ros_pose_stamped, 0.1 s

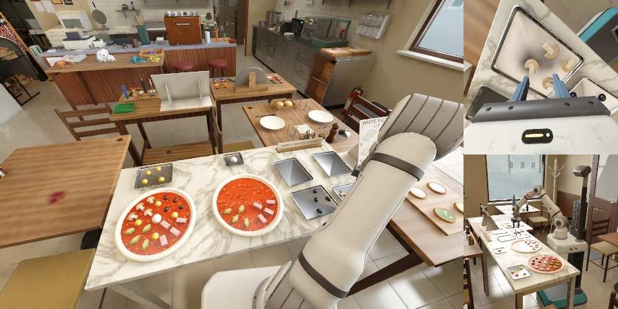R 423 -431 906, 0 0 -100, -75 66 0, 48. Base. Camera 7 142 1535, 74 -7 -67, -9 -100 0
pose: {position: {x: 0.4233, y: -0.4315, z: 0.9057}, orientation: {x: 0.410, y: -0.912, z: 0.001, w: 0.001}}
gripper: {position: 0.0481}
base: {forward: 0.0000, left: 0.0000, turn_left: 0.000}

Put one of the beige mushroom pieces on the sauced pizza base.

pose: {position: {x: 0.4245, y: -0.4537, z: 0.9004}, orientation: {x: 0.345, y: -0.938, z: 0.001, w: 0.001}}
base: {forward: 0.0001, left: 0.0000, turn_left: 0.000}
